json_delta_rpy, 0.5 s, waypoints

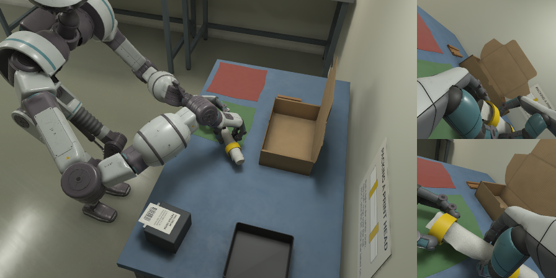R 791 -71 910, -1 6 -100, 79 61 3, 31, tips 20 28 154, 29 80 155, 6 80 155. L 717 15 920, 62 -79 0, -79 -62 1, 50, tips 21 -19 153, 30 -90 154, 6 -90 154. Base. Camera 997 -1006 1939, -20 65 -74, 96 29 0

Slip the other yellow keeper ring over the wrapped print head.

{"right": {"position": {"x": -0.3, "y": 0.0, "z": 1.8}, "rotation": {"roll": -0.1, "pitch": -0.1, "yaw": 0.0}, "grip": 0.14, "thumb": {"thumb_x": 2.4, "thumb_y": 25.0, "thumb_z": -6.0}, "index": {"index_x": -0.3, "index_y": -16.1, "index_z": -4.9}, "middle": {"middle_x": 0.4, "middle_y": -8.9, "middle_z": -3.7}}, "left": {"position": {"x": 8.7, "y": -11.3, "z": -0.2}, "grip": 0.30, "thumb": {"thumb_x": 1.2, "thumb_y": -13.4, "thumb_z": -1.1}, "index": {"index_x": 0.4, "index_y": 7.7, "index_z": -0.7}, "middle": {"middle_x": -0.3, "middle_y": 4.7, "middle_z": -0.8}}}
